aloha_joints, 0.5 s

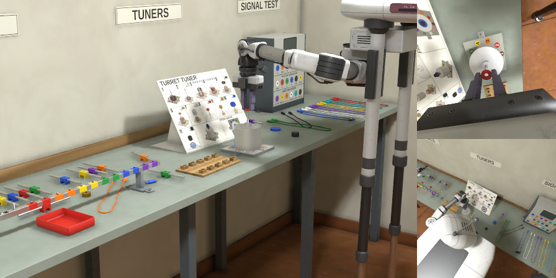R joints -104 99 80 115 77 95 77, 547 305 171, 0 -1 -100, -100 0 0, 23. Torso joints 569. Base. Camera -793 2336 659, 58 -78 -24, -80 -60 -1
[-1.809, 1.732, 1.390, 2.010, 1.341, 1.661, 1.345, 0.21, 0.569, 0.000, 0.000, 0.000]

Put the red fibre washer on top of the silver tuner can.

[-1.808, 1.729, 1.407, 2.017, 1.353, 1.646, 1.341, 0.16, 0.568, 0.000, 0.000, 0.000]
